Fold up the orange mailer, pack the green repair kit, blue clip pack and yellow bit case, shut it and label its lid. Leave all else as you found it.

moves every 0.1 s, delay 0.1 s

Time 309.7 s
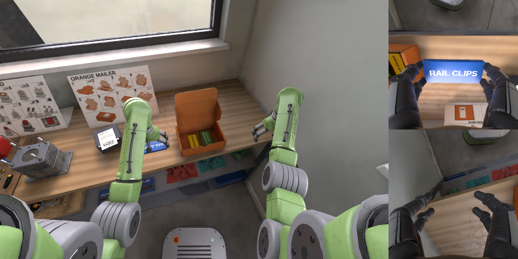C553 R591655359500600500400500500080t518452647i518548647m482548646r482451647e567609287 L460647340496599513403499474113t518565648i518436648m482436647r482565648e456609259 E500552

L556499496498500499500t500488502r501476503
L555497499496500499500
L552497506
L548498514
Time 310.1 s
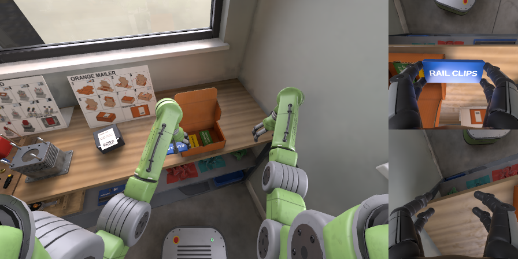C553 R591655359500600500400500500080t518452647i518548647m482548646r482451647e567609287 L481647339495599510403498474113t518565648i518436648m482436647r482565648e460607263 E500552

L543498525502500499500
L539499533505500499500
L535502538506500499500
L530506539505501499500
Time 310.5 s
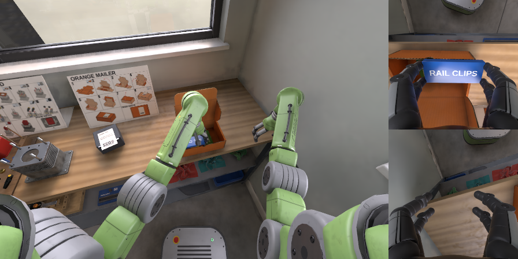C553 R591655359500600500400500500080t518452647i518548647m482548646r482451647e567609287 L500647349495599511404498474113t518565648i518436648m482436647r482565648e470604275 E500552

L517517535501501498500
L504530527495500497500
L497540517491500496500
L496542509490500496500
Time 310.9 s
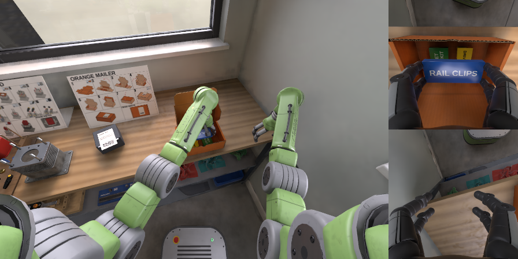C553 R590655359500600500400500500080t518452647i518548647m482548646r482451647e566609287 L508655364496599510403499474113t518565648i518436648m482436647r482565648e476602289 E500552

L497533503494500497500
L497520500t500491502i500516503m500517503r500482503
L498508498t500497500i500505501m500506501r500494501
L498503498t500501500i500499500m500499500r500501500
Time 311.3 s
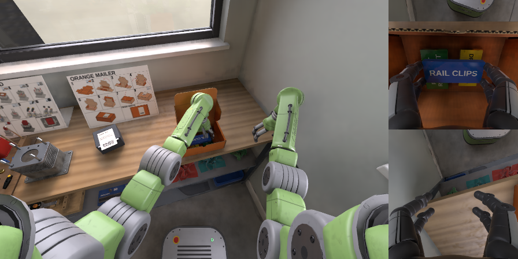C553 R591655358500600500400500500080t518452647i518548647m482548646r482451647e566609286 L508669366500600500403500474114t518565648i518436648m482436647r482565648e477604295 E500552

Lt500501500i500499500m500499500r500501500
Lt500501501i500498501m500499501r500501501
Lt500502501i500498501m500499501r500502501
Lt500505500i500496500m500495500r500504500
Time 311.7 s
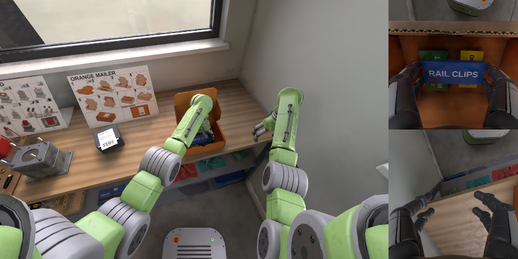C553 R591655359500600500400500500080t518452647i518548647m482548646r482451647e566609287 L508670366500600500403500474119t518568647i518433648m482433647r482568647e477604295 E500552

Li500496499
Li500496499m500496499
Lt500501499i500498499r500501499
Lm500499500r500501499
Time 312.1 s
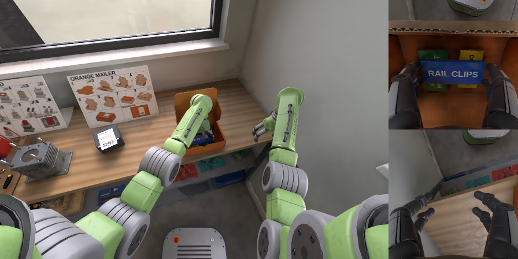C553 R591655358500600500400500500080t518452647i518548647m482548646r482451647e566609287 L508670366500600500403500474126t518573647i518428647m482428647r482572647e477604295 E500552

hold
Lr500501500
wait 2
R486497503505483499500t500498500i500502500m500502500r500499500 L501477492504500501500
R473495507511465499500 L503455486508501502500
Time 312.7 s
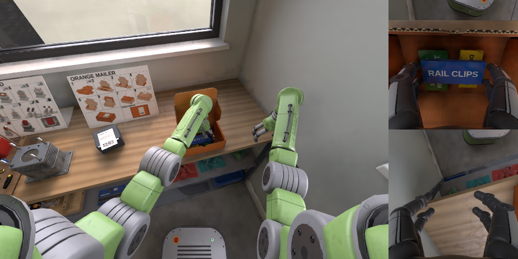C553 R591655358500600500400500500080t518452647i518548647m482548646r482451647e566609287 L508670366500600500403500474126t518573647i518428647m482427647r482573647e477604295 E500552

R467494507513458500500 L504447481513503504500
R468493508513458501500 L506449480515507507500t500497500i500502500m500503500r500497500
R469494509512459503500 L511454480516517511500t500491500i500508500m500508500r500492500
R470496510511459505500 L515459482515527515500t500488500i500512500m500511500r500489500
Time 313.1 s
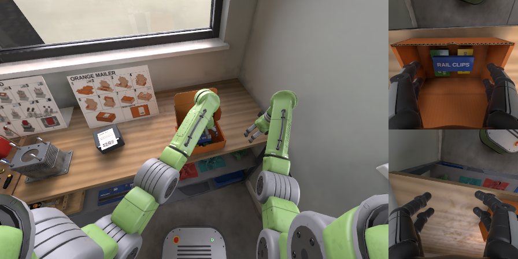C553 R579653363495599516415505447084t518450647i518550647m482550646r482451647e562616282 L510650360495598518402498479126t518572647i518428647m482428647r482572647e477603283 E500552

R471496511511459506500 L515460487512533518500t500490500i500511500m500511500r500489500
R471495511510460507500 L513457493509535521500t500493500i500511500m500511500r500489500
R471495511509460509500 L509453500507536523500t500495500i500511500m500511500r500489500
R471495510507461510500 L505452507505535524500t500495500i500511500m500511500r500489500
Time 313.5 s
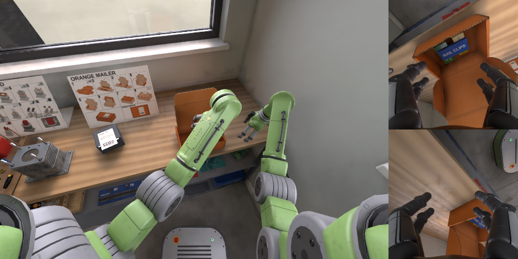C553 R563651368472593521467511406084t518450647i518550647m482550646r482451647e563617285 L516629356483589543409469528098t518558647i518444647m482444647r482556647e482603275 E500552

R471496510505462510500 L502452513503534524500t500494500i500511500m500511500r500489500
R470498510503465510500 L500455519502533523500t500493500i500511500m500511500r500489500
R466506509497475507500 L498462527500529519500t500492500i500511500m500511500r500489500
R463514506492486503500 L495469535499526515500t500491500i500511500m500511500r500489500
